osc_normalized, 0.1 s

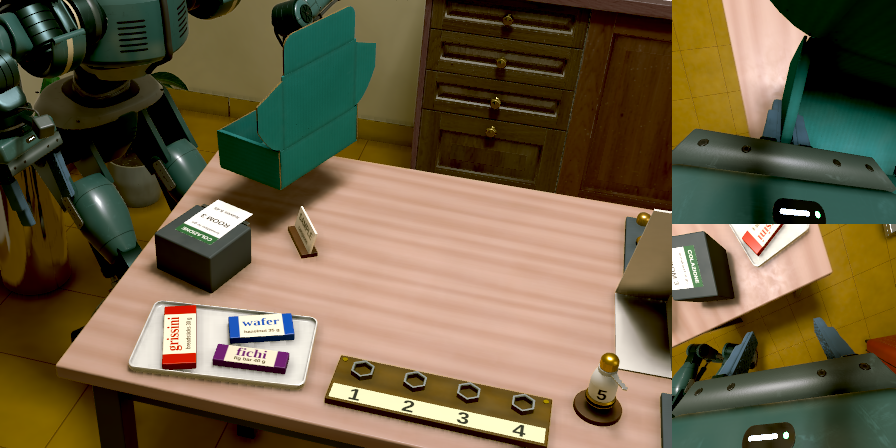R 451 -501 180, 30 9 -95, 25 -97 -1, 80. L 513 85 117, 44 3 -90, 7 -100 0, 9. Base. Camera 1536 -1161 977, -52 65 -56, 76 64 4

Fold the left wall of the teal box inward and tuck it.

[0.000, 0.000, 0.000, 0.000, 0.000, 0.000, -0.45, 0.000, 0.000, 0.000, 0.000, 0.000, 0.000, 1.00, 0.022, -0.106, 0.069]
